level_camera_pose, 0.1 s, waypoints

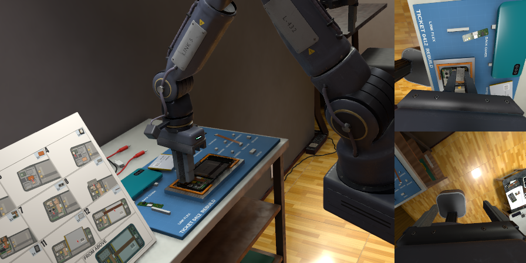R 375 292 1320, 0 100 0, 82 0 57, 110. L -80 505 940, 0 100 0, -75 0 66, 18. Base. Camera 557, -4 39 92, 99 10 0
R594573580500600500582500557110 L480626485500600500425500566018 B500500500

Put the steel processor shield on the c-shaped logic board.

L480627488500600500416500554016
